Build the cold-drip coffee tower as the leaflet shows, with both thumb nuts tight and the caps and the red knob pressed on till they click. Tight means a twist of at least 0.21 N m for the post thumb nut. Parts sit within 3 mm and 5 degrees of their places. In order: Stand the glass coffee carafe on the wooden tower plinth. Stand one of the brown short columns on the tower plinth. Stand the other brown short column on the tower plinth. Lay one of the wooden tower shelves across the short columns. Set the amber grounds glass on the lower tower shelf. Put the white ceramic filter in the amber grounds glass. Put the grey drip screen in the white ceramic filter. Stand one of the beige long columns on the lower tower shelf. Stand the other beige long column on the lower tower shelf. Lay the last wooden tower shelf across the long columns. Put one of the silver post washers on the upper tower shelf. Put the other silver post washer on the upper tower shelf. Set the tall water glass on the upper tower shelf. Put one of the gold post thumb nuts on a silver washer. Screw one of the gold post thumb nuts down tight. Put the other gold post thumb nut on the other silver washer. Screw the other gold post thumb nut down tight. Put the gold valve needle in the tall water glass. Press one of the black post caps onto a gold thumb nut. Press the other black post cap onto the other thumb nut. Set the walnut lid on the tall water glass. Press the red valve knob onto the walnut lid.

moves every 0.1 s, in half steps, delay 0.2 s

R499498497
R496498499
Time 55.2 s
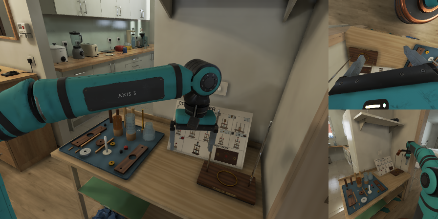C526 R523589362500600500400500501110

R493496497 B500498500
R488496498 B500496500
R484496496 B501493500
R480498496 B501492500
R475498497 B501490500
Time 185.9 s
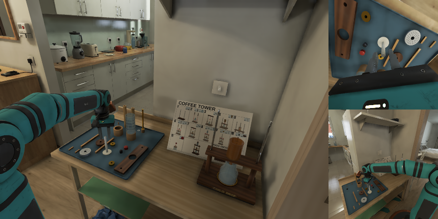C526 R424643446500600500401500483030

hold
R499498497500500500470
R501498498
hold
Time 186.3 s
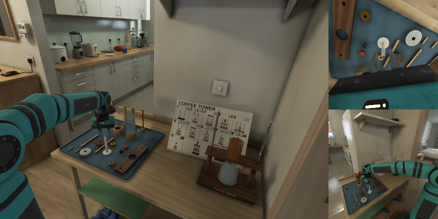C526 R424644446500600500401500483017

hold
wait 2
R501482498
R503464497
R519442490
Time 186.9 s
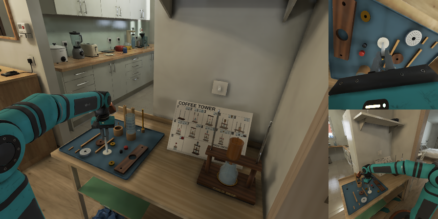C526 R424644446500600500401500483011

R541432482
R572430470
R594432462
R607436456
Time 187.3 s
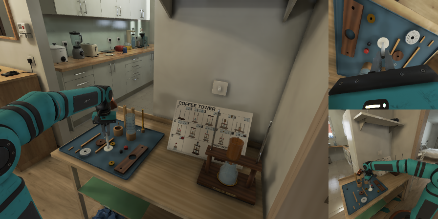C526 R430633444500600500401500483011

R614440454
R616444455
R617446453
R617446453
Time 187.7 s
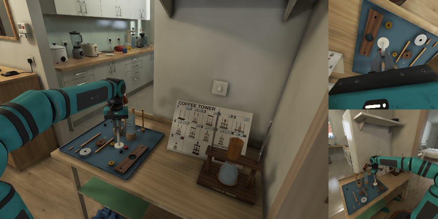C526 R449623436499600500401499483011

R618446451
R619448452
R619448452496500499500
R619448452
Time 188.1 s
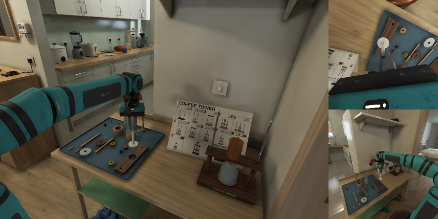C526 R470614428499600500401499483011

R619450452
R619450452
R619450454
R619450454
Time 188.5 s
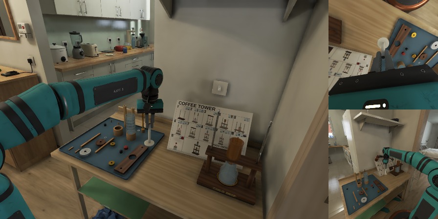C526 R491605420499600499401499483011

R619450454
R619450454
R619450454
R620450456
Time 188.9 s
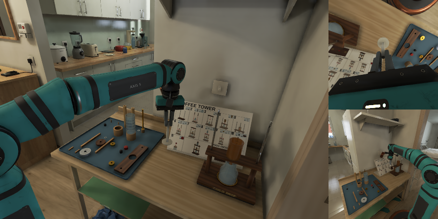C526 R512596412499600499401499483011

R620452456
R620452456
R620452456
R622452462
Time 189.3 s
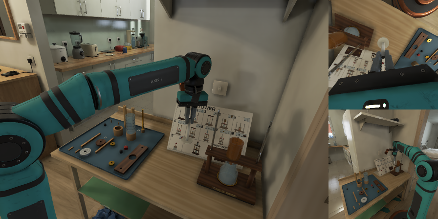C526 R533588404499600499401499483011

R622452468498502499500
R625454478
R625456486
R621464498501500498500
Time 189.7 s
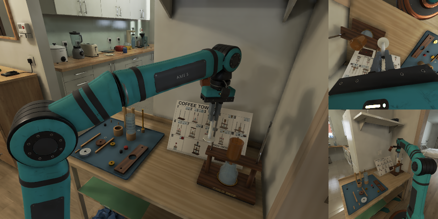C526 R554580398499600499401499484011

R611476507
R587494513
R562512511501500498500
R534524507
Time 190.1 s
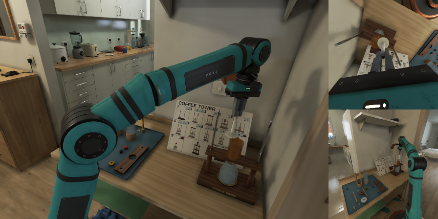C526 R574575399499600500401499484011

R512528502
R500520500
R498508499
hold
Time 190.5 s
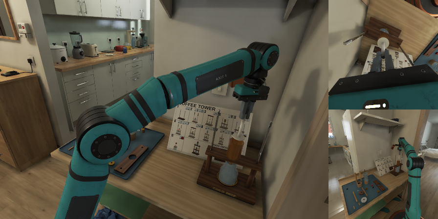C526 R579580400500600500401500484011

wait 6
R497496497
R495496496
hold
R496496499
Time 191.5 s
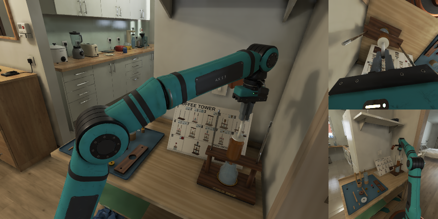C526 R579580400500600500401500484011

hold
hold
hold
R496496499
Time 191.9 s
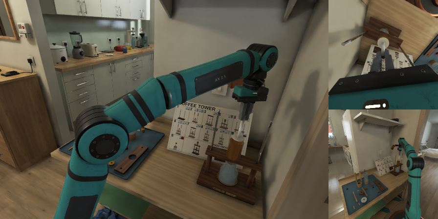C526 R579580400500600500401500484011

R496500500
R496504500
R496508499
R497508497
R497508497
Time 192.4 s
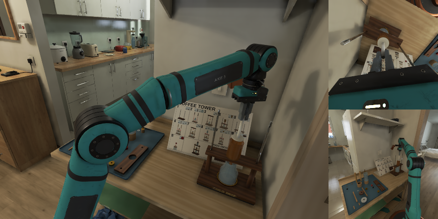C526 R578581400500600500401500484011

R499508497
R499508497
R499508497
R496508499
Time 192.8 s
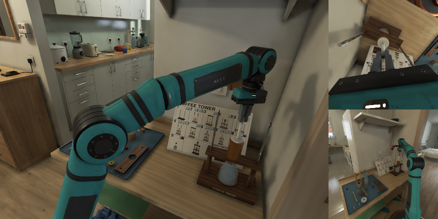C526 R578583400500600500401500484011

R496510499
hold
R499502497
hold
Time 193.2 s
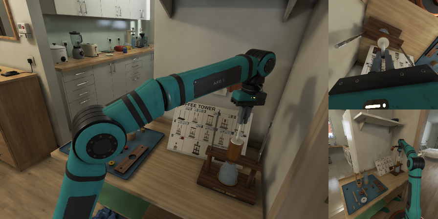C526 R578585400500600500401500484011

hold
R497510497
R496526499
R496548499
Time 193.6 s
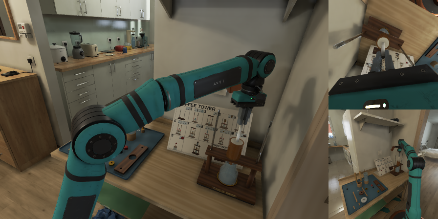C526 R579586400500600500401500484011

R498560499
R499566497
R499560497
R497546497
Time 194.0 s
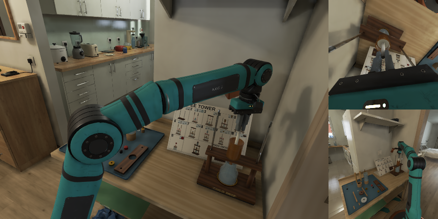C526 R578596400500600500401500484011

R496532499
hold
hold
R499498497
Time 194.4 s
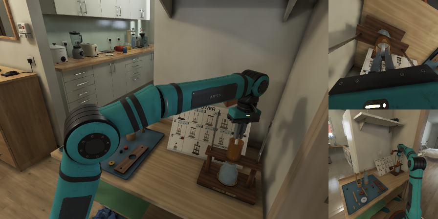C526 R578603400500600500401500484011

hold
hold
hold
R499498497500500500514
hold
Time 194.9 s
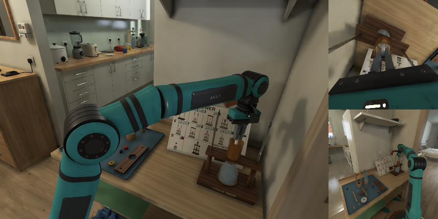C526 R578603400500600500401500484011

hold
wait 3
R496486511
R492474525501500503500
R481456548500500506500
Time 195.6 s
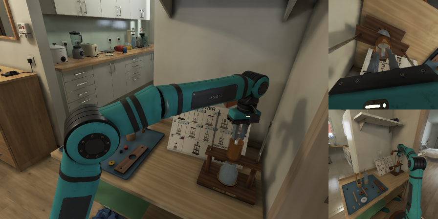C526 R578604400500600500401500484025

R469448563499500508500
R448446572499500508500
R427456572500500506500
R404476564
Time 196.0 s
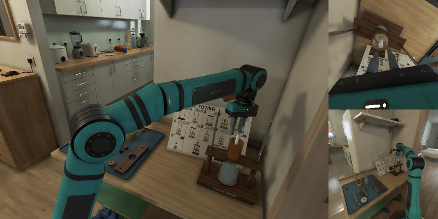C526 R575597409497600500401496484025

R387496553500500504500
R375514539
R375528529501500503503
R374538522
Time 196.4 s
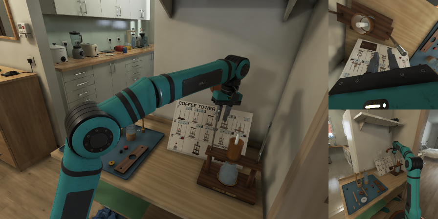C526 R559593420494600499402494484025

R376542516501500498505
R374544515
R375544514501500498506
R375544514
